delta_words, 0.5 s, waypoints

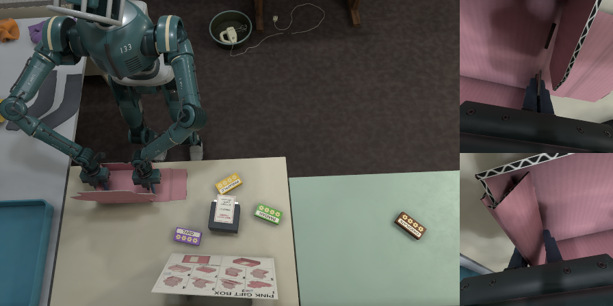R -645 1481 424, 3 92 -38, 100 -2 2, 25. L -424 1484 417, 2 94 -35, 100 0 4, 2. Base. Camera 1512, -5 93 37, 100 5 0

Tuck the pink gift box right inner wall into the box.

R left 9 down 12 away 1 tipaway 1 tipleft 1 close 13 L right 1 down 4 near 1 tipaway 0 close 2
